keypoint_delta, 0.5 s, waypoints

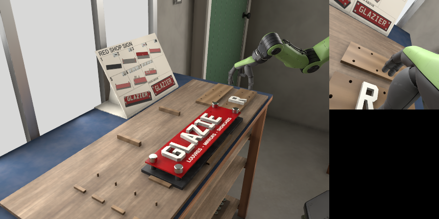R 335 469 1173, 0 100 0, -70 0 72, 81, tips 14 -2 124, 23 94 126, 6 95 125, -10 40 66. Base. Camera 579, 0 45 89, 100 -1 0

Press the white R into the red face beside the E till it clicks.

R497502497503499498497499504t500500500i500501500m500501500r500500500 B501500499
